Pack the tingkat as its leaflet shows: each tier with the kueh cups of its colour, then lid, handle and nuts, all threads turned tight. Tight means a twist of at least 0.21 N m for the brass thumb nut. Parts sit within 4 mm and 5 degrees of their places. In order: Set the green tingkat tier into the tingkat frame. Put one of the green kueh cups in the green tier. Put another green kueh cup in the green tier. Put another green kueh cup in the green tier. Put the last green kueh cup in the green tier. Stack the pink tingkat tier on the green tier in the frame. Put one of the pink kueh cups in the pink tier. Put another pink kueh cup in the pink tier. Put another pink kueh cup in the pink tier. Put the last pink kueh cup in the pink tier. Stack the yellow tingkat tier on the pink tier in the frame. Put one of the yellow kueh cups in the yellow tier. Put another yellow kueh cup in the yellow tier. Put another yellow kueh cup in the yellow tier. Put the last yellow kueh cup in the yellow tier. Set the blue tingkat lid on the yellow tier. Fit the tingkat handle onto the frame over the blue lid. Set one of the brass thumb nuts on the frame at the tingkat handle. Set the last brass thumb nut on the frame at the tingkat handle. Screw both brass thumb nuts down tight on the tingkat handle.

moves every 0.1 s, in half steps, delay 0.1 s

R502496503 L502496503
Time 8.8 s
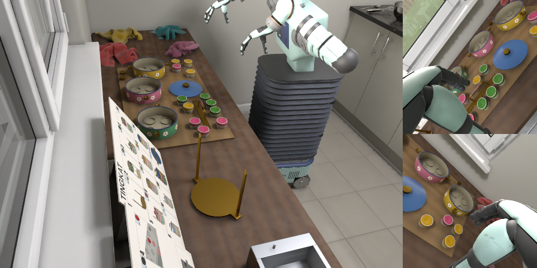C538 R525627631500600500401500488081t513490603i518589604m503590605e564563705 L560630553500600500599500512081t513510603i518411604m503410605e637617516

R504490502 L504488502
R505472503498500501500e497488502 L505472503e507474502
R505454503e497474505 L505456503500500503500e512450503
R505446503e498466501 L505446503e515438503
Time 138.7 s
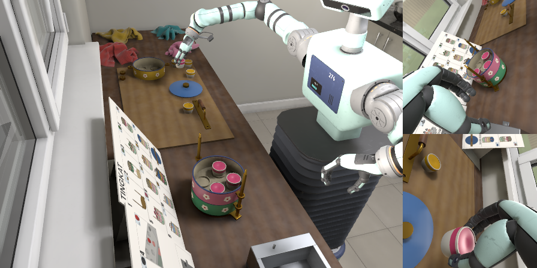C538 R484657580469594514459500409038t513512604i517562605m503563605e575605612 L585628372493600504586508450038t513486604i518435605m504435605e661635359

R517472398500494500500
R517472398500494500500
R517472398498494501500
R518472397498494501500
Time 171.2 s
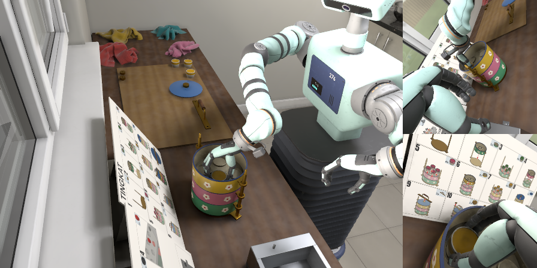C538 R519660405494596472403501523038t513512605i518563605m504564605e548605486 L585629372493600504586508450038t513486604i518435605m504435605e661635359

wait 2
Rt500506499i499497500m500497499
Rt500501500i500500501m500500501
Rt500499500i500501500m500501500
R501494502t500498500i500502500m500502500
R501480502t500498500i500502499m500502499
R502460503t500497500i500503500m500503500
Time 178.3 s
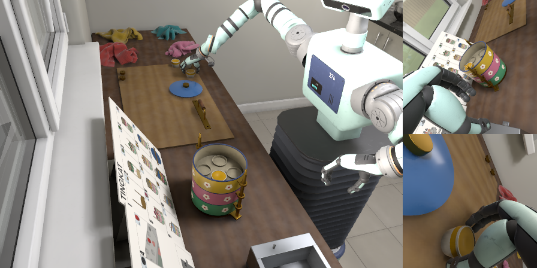C538 R495687614500594535400500499053t513506605i518572605m504572605e572595609 L585628372493600504586508450038t513486604i518435605m504435605e661635359

Ri500495500m500495500
Rt500504500i500495500m500495500
Rt500504500i500495500m500495500
Rt500504500i500495500m500495500
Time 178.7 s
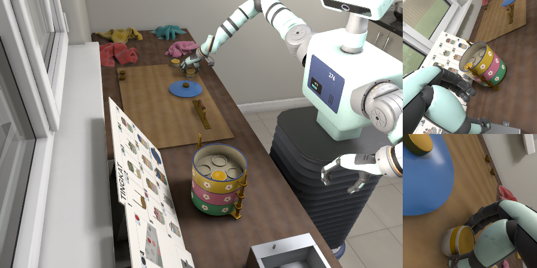C538 R495687614500594535400500499042t513511605i518566605m504566605e572595609 L585628372493600504586508450038t513486604i518435605m504435605e661635359

Rt500499500i499500500m500495500
Rt500501500i500499500m499500500
Rt500506499i500497499m500500499
Rt501512498i500494499m500499499
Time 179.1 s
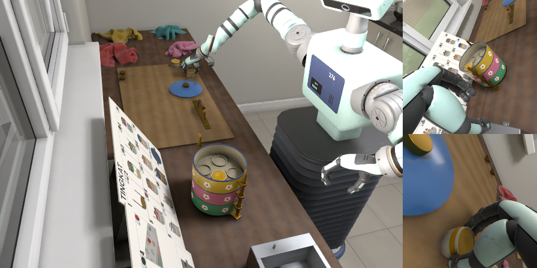C538 R495687614500594535400500499041t513511605i518564605m503564605e572595609 L585628372493600504586508450038t513486604i518435605m504435605e661635359

R501494502t501512498i500493499m501497499
R503480500i500492499m500495499
R502460499t500510499
R501436494498498501500i499492499
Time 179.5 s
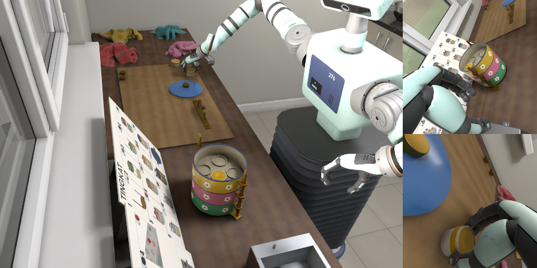C538 R496684614500594535400500499038t513513604i518564605m503564605e573594610 L585628372493600504586508450038t513486604i518435605m504435605e661635359

R502420483
R504420456
R503430429
R504448411
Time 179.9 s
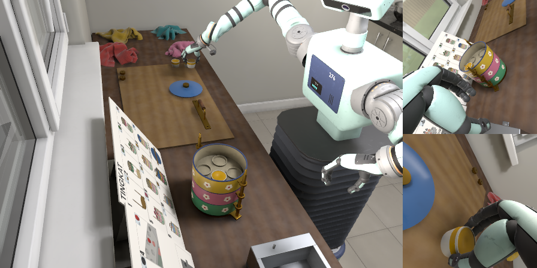C538 R496668607499594534400500498038t513512604i518563605m503563605e579588610 L585628372493600504586508450038t513486604i518435605m504435605e661635359

R505462402
R504470398
R505472397
R507472398
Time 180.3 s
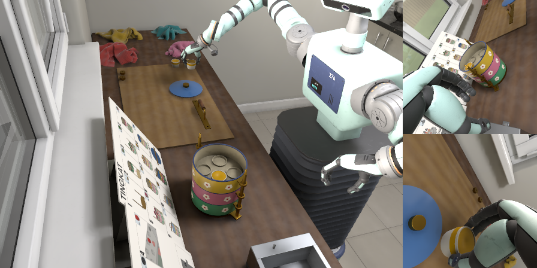C538 R496660585499594534400500498038t513512604i518563605m503563605e577588609 L585628372493600504586508450038t513486604i518435605m504435605e661635359

R505470397e448508480
R507470398
R507470398500498500500
R511470397
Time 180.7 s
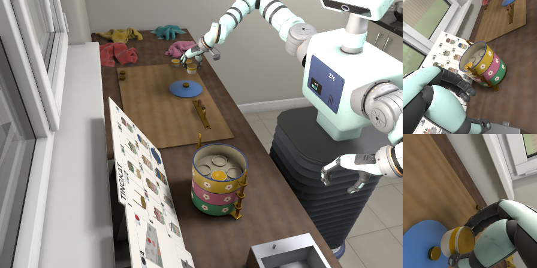C538 R497654562499594534400500498038t513512604i518563605m503563605e566590605 L585628372493600504586508450038t513486604i518435605m504435605e661635359

R514470398
R515470399
R516470401
R519470401
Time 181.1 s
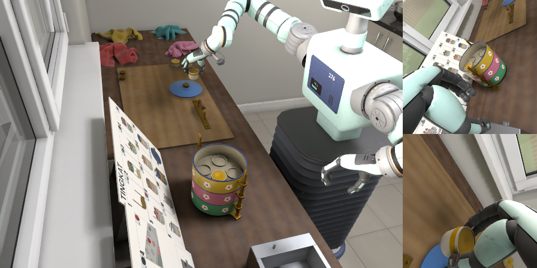C538 R499648539499594534400500498038t513512604i518563605m503563605e551591595 L585628372493600504586508450038t513486604i518435605m504435605e661635359

R521470400
R523470400e448474411
R525470402499498498500e458466408
R526470403e467466406
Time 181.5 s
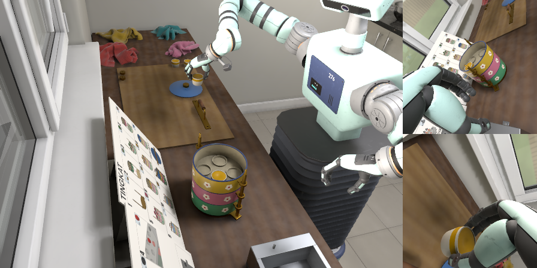C538 R503642516499594534400500497038t513512604i518563605m503563605e538588578 L585629372493600504586508450038t513486604i518435605m504435605e661635359

R529470404e473470404
R529470404e480472404
R529468404e491468401
R530472403e497474398
